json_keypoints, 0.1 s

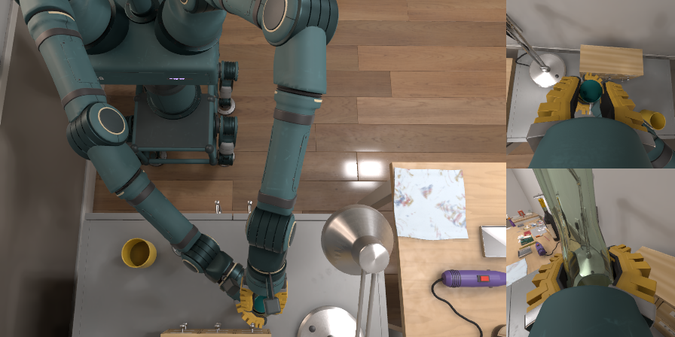R 745 324 175, 60 80 -8, 80 -60 0, 48. L 727 300 298, 64 -5 -76, -10 -100 -1, 28. Camera 683 274 1168, -25 1 -97, 0 100 1
{"right": {"points": [672.8, 228.5, 184.8, 717.8, 344.5, 175.2, 772.0, 303.5, 174.9]}, "left": {"points": [649.7, 306.7, 389.7, 724.7, 276.3, 297.8, 729.3, 324.4, 298.4]}}

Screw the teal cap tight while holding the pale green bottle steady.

{"right": {"points": [672.9, 228.7, 183.9, 721.6, 341.8, 174.2, 768.1, 306.7, 174.0]}, "left": {"points": [655.2, 323.1, 387.8, 723.4, 282.0, 295.9, 735.3, 318.9, 296.4]}}
